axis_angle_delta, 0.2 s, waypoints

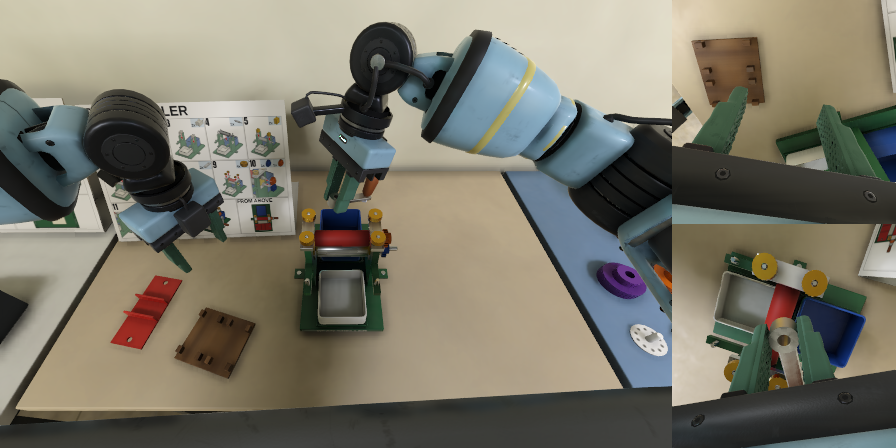R 494 -22 1020, -15 28 -95, 89 46 0, 23. L 440 198 972, -1 1 -100, 81 -59 -1, 61. Base. Head -3 50. Camera 173 -6 1345, 64 -3 -77, -5 -100 0

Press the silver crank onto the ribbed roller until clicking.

right position: -0.1 0.2 0.1; rotation: -0.98 -0.14 0.12 0.2; gripper: 0.0
left position: -0.1 0.2 0.0; rotation: -0.85 -0.52 0.06 0.2
base: -0.3 -0.7 -2.3
